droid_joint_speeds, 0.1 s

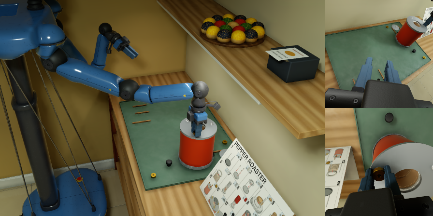R joints 30 67 38 0 -105 145, 657 -545 234, 0 0 -100, -9 100 0, 24. L joints -7 22 143 32 -111 0, 502 53 374, 61 -58 -55, -62 -78 13, 28. Torso joints 716. Base. Camera 157 -1654 1156, 24 80 -55, 96 -28 1

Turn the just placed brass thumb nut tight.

[-0.01, -0.02, 0.03, -0.01, -0.02, 0.05, 0.58, 0.02, 0.00, -0.01, 0.01, 0.01, -0.01, 0.70, 0.000, -0.001, -0.001, -0.01]
